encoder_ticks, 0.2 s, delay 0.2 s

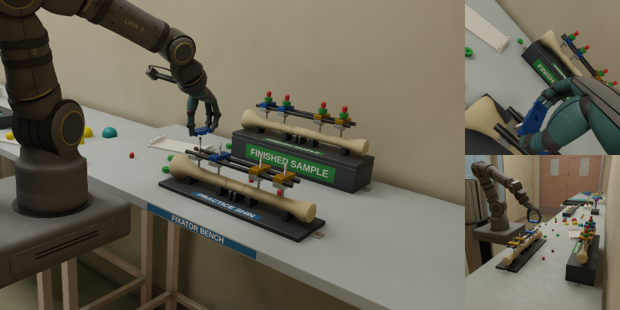R joints -18 -26 -39 136 -4 30 -21, 376 -100 151, 0 0 -100, 100 1 0, 48, tips 13 8 105, 20 68 105, 6 68 105. Torso joints 528. Base. Camera -392 -775 423, 76 57 -31, 62 -78 7
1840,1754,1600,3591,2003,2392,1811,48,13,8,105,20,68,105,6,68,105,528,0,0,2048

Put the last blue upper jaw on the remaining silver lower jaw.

1834,1765,1585,3608,2009,2362,1803,33,13,19,105,20,63,104,5,63,104,528,0,0,2048
